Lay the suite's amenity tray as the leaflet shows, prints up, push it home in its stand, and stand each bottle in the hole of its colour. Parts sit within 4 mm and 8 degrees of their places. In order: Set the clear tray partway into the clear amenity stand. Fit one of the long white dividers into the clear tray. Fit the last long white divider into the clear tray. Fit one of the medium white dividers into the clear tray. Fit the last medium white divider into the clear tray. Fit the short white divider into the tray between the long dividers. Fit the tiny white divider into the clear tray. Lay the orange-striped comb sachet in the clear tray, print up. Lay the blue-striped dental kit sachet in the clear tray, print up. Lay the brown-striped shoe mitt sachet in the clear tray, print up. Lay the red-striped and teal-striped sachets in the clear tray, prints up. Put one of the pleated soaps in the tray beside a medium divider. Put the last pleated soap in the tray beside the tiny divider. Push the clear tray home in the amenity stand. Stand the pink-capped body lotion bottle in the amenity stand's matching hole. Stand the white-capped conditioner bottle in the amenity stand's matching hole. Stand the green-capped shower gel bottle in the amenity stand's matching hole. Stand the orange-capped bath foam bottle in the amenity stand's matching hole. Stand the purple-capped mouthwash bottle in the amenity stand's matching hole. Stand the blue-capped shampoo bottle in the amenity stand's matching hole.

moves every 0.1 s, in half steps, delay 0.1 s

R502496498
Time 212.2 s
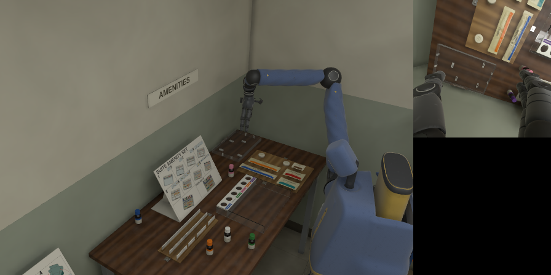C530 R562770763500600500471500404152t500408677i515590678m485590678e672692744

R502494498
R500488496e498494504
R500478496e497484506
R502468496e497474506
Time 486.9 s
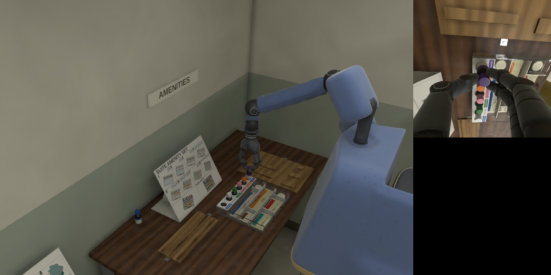C530 R560805690498599484583492445013t500482677i515518678m485518678e659675690

R502542498
R500534498e486512503
R500522496t500508497i500493498m500494498e490508503
R500508496t500509497i500492497e494504501
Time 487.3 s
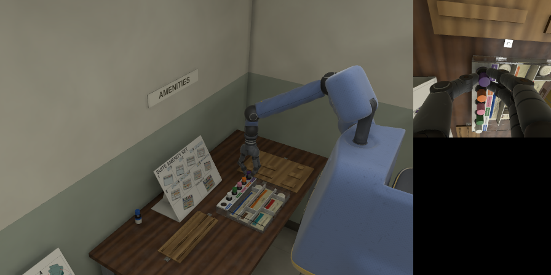C530 R560814690499599484583492445013t500483677i515518678m485518678e656678691

Rt500506498i500494498m500496499
hold
hold
Rt500505498i500495498m500497499
Rt500502500i500498500m500499500
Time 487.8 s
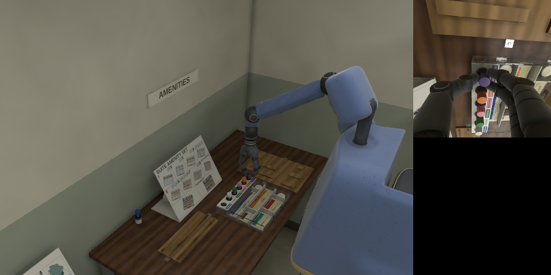C530 R560814690498599484583493445013t500483677i515518678m485518678e656678691

Rt500499500i500501500m500501500
Rt500498500i500502500m500502500
Rt500497500i500503500m500504500
Rt500496500i500504500m500505500
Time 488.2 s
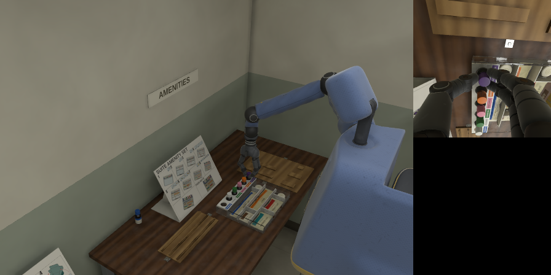C530 R560814690498599484583493445017t500480677i515520678m485520678e656678691

Rt500488500i500512500m500512500
Rt500484500i500514500m500514500
Rm500510500
Rm500505500
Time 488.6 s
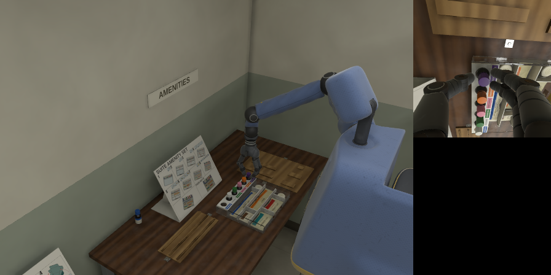C530 R560814690498599484583493445038t500469677i515530679m485530678e656678691

hold
hold
R500492498
R500468498
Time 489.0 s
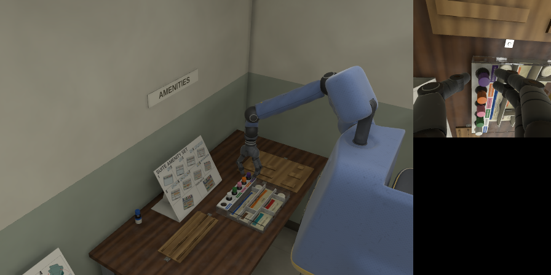C530 R560814690498599484583493445050t500463677i515535679m485535678e656678691

R497444494
R476436472500506500500
R450446450500514500500
R431468434500520500500e451492504
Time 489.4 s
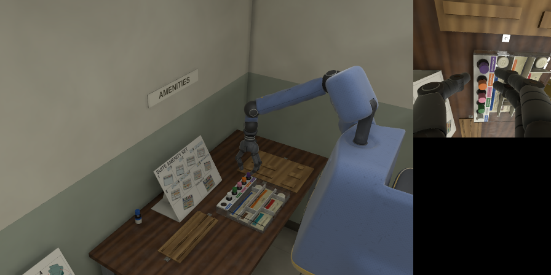C530 R555803685497599485580493441050t500463677i515535679m485535678e656675690

R420488425500522500500e432500502
R419498419498522500500e428506502
R419500419498522500500e426514500
R420496421500522502500e430512498
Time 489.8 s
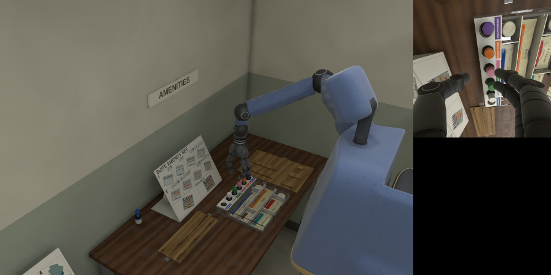C530 R540802671496599485571492430050t500463677i515535679m485535678e645674691

R421494419500522502500e426510496
R421496419500522502500e422508493
R417496419500522502500
R419498419498524502500
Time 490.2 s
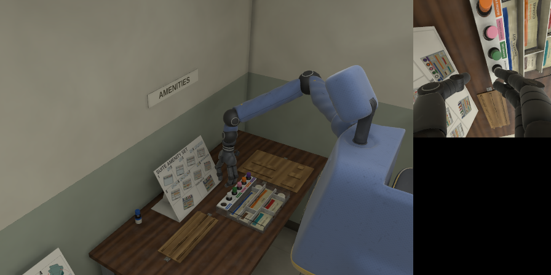C530 R520802653492599486557493418050t500463677i515535679m485535678e623676689

R419498421498524502500
R420498421500522502500e415512483
R419496419500522502500e412512478
R419496419500522502500e412514474
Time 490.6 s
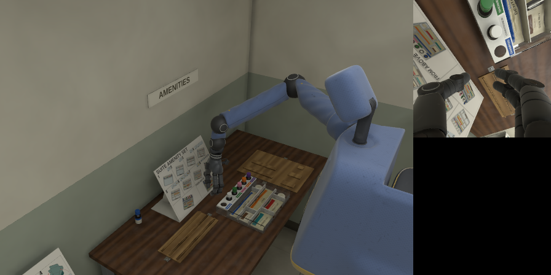C530 R505802639490599487544493410050t500463677i515535679m485535678e610679686

R421498419500522502500e412518470
R419494419500522502500e411518466
R419496419500524502500e415518463
R421498419500522502500e415516459
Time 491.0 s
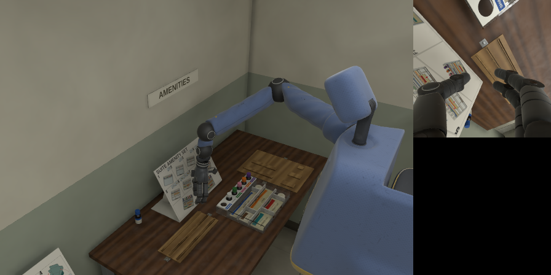C530 R485802620487599489526493404050t500463677i515535679m485535678e585682677

R419496421500522502500e416514455
R420498421500522502500e416516451
R420500421500522502500
R419494421502524502500
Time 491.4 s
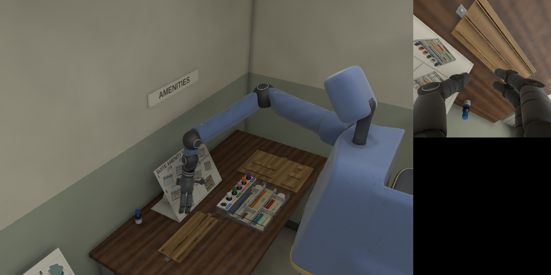C530 R470802605485598491511493401050t500463677i515535679m485535678e571684669

R418498423502524502500
R409498438500524502500e419514433
R401498461500528502500
R400498499502528502500
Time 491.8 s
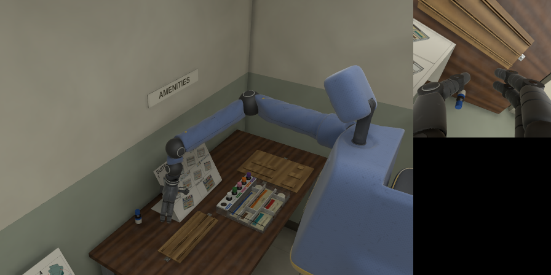C530 R450802591484598494493493401050t500463677i515535679m485535678e553687655

R405500534502528502500
R412500563502526502500
R419500573502524502500e465506461
R428500572502520504500e469506465
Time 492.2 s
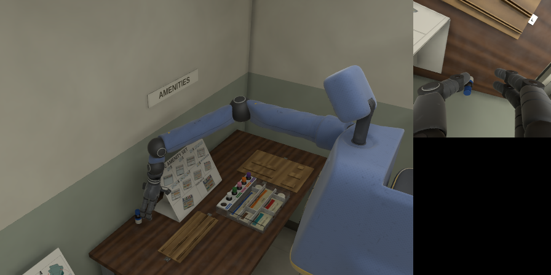C530 R428803601483599498471493404050t500463677i515535679m485535678e539689641

R436498565502518504500e471508465
R454500548502514502500
R469498533502510502500
R487500515
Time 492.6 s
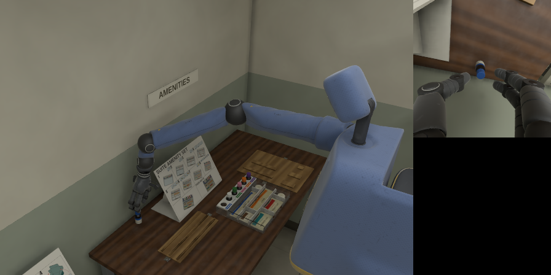C530 R417803612482598500461493408050t500463677i515535679m485535678e535690635

R497496506
hold
hold
hold
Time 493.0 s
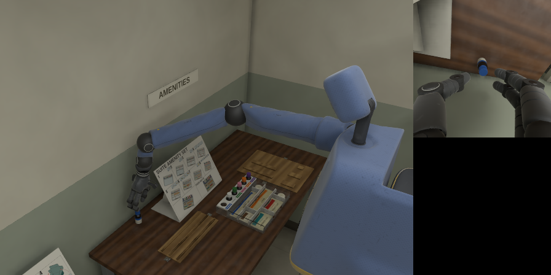C530 R416803613481598500461493408050t500463677i515535679m485535678e535690635

hold
R502500498
hold
hold
hold
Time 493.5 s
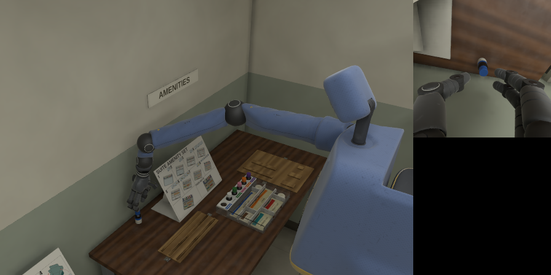C530 R417804613481598500461493408050t500463677i515535679m485535678e535690636

R496516498t500506500i500494500m500495500
R492534495502500500500
R492542495t500506500i500494500m500495500
R492536495t500506500i500494500m500495500
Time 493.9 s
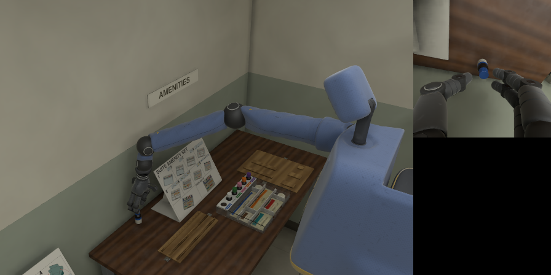C530 R415810613482598501461493408039t500469677i515530679m485531678e533694633

R498534496t500506500i500494500m500495500
R500526498t500506500i500494500m500495500
R500512498t500506500i500494500m500495500
Rt500506500i500494500m500495500
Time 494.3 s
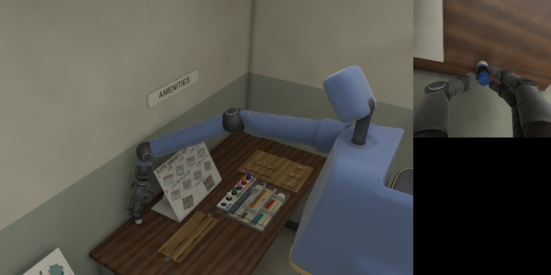C530 R415816613481598501461493408025t500476677i515523679m485525678e533698631

Rt500506500i500494500m500495500
Rt500506500i500494500m500495500
Rt500506499i500494499m500495500
Rt500501499i500499499m500495500
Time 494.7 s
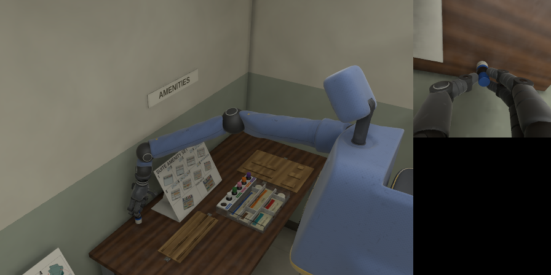C530 R415816613481598501461494408015t500482677i515518679m485520678e533698631

Rt500504498i500496498m500498499
Rt500508497i500494498m500496498
Rt500511496i500492497m500495497
Rt500508497i500494498m500496498
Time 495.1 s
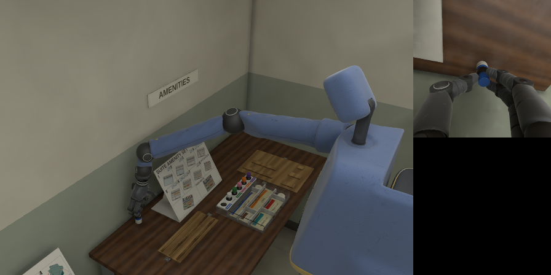C530 R414816613481598501461493408013t500482677i515517678m485519678e533698631

Ri500493498
Rm500495499
hold
hold
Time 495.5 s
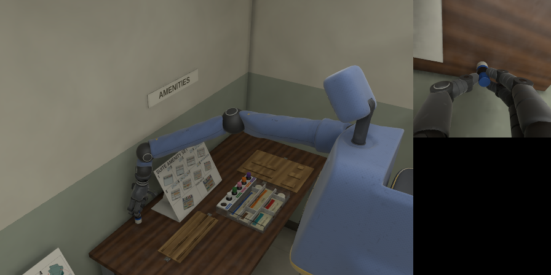C530 R415816613481598501461493408013t500483677i515517678m485519678e533698631

R502472498
R502444496t500508497
R511418487500496500500t500509497i500492497m500494498e505452514
R526414472500490500500
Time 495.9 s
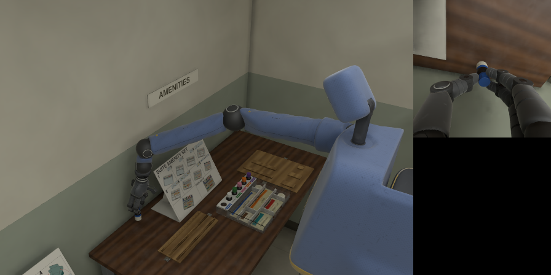C530 R415809613481598501461493408013t500483677i515517678m485519678e533695633

R548438450500478498500
R570474432500468498500t500510496i500491497m500493497
R584494429498464498500
R591498444498462496500e537492541
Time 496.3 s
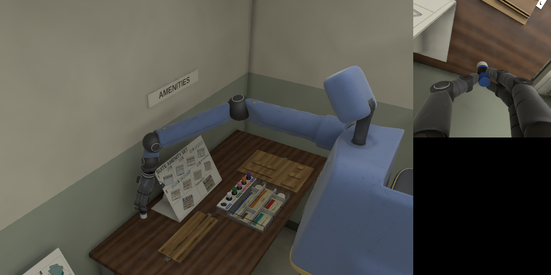C530 R426798602481598498478494403013t500483677i515517678m485519678e539686641

R595498470498460496500e542486546
R601498495498460496500
R605498521498462498500
R603498537498464498500
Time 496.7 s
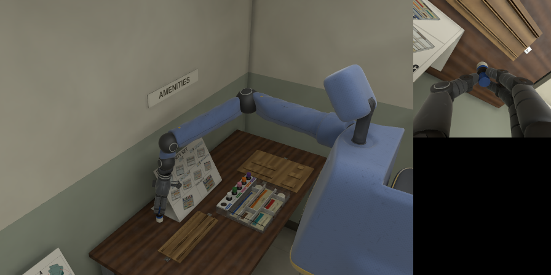C530 R447798598483598493506494400012t500483677i515517678m485519677e550683652

R602498547498464496500
R602498547500464496500e575486557
R602498547500462496500e578484553
R603500545500462498500e584484553
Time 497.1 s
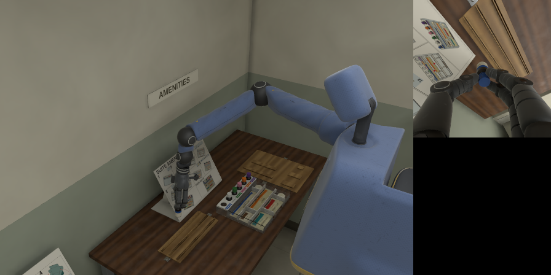C530 R471798609487599489535494406012t500483677i515517678m485519677e571679669

R600498547500464498500e584484549
R602498547500464496500e583490543
R602496547500464496500e583486539
R602500547500464496500e585488537
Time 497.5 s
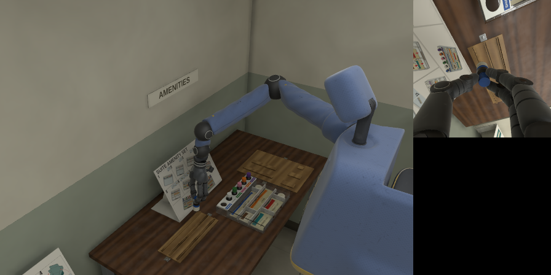C530 R490798618491599487556494417012t500483677i515517678m485519677e585676677

R600498547500464498500e584484531
R599498545500466498500
R591496542500468498500
R579498535500472498500
